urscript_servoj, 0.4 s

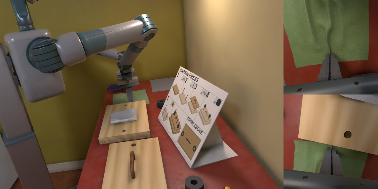R joints 97 5 -127 102 -90 53 32, 511 22 14, 0 0 -100, -89 45 0, 2. L joints 79 39 -101 96 79 -74 -57, 613 226 13, 1 0 -100, -89 45 0, 2. Torso joints 749. Base. Camera -73 -1126 565, 47 80 -36, 83 -54 -14
servoj([1.6928, 0.0808, -2.2191, 1.7766, -1.5718, 0.9254, 0.5516]) # right
rq_move(251) # right
servoj([1.3871, 0.6807, -1.7584, 1.6760, 1.3796, -1.2874, -0.9960]) # left
rq_move(251) # left
set_torso([0.749])
set_base([0.000, 0.000, 0.0000])

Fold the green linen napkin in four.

servoj([1.7637, 0.1055, -2.1669, 1.8314, -1.5158, 0.9637, 0.5475]) # right
rq_move(255) # right
servoj([1.4456, 0.7110, -1.7247, 1.7249, 1.4359, -1.3519, -0.9972]) # left
rq_move(255) # left
set_base([0.000, 0.000, 0.0004])
